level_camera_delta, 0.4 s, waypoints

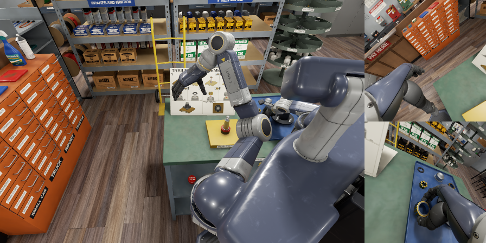R 491 777 837, -11 99 3, 28 0 96, 40, tips 15 18 124, 24 72 125, 7 73 126, -9 40 59, -21 40 54. L 25 438 630, 8 99 7, 100 -8 -2, 96, tips 15 12 123, 21 -106 124, 4 -106 125, -13 -107 122, -28 -104 102. Base. Camera 813, -1 69 73, 100 2 0

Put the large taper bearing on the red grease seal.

R500496500500500500485t502524495i499489498m500489496r499501498l500501498 L501500500500500500500 B500500500
